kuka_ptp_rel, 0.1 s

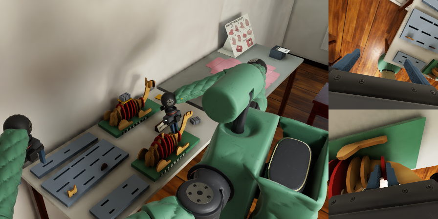R joints 60 83 -85 121 -94 82 -132, 490 -485 94, -28 5 -96, -18 -98 0, 16. L joints 90 58 -81 112 93 -98 54, 719 306 383, 0 0 -100, 0 -100 0, 110. Torso joints 748. Base. Camera -80 812 1296, 36 -72 -59, -88 -47 4

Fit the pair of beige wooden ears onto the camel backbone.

R: PTP_REL {A1 0.78, A2 0.64, A3 1.07, A4 0.81, A5 1.10, A6 1.47, A7 0.12}
